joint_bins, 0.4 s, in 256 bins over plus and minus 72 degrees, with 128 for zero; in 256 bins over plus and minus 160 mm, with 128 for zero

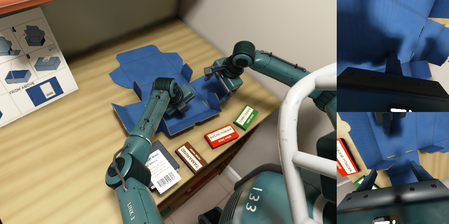R joints 58 50 -57 103 63 -92 -46, 500 -256 96, 21 1 -98, 98 1 21, 93. L joints 57 -6 -62 53 67 -67 46, 519 -154 16, 2 -54 -84, 0 -84 54, 0. Torso joints 377. Base. Camera 113 270 758, 45 -39 -80, -50 -85 13

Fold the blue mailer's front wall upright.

133 118 127 109 126 130 119 214 128 128 128 128 128 128 128 4 128 128 128 128
